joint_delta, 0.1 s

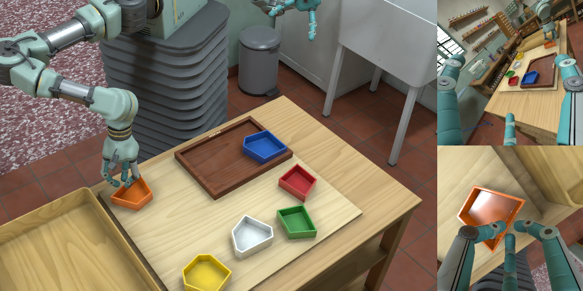R joints 81 110 -100 129 -137 91 2, 210 -547 55, 2 -17 -98, -99 10 -3, 15, tips 0 -16 146, 13 8 146, -13 8 146. L joints 33 38 -12 118 -89 75 -154, 439 91 296, 11 -99 -7, -99 -10 -11, 142, tips 0 82 147, 71 -41 147, -71 -41 147. Torso joints 398. Base. Camera 858 -1210 1038, -34 64 -69, 88 47 0

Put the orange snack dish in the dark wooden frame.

R512497469496491483512495t500503501i497498501m503498501 L501500500501500500502500 T499 B500500500
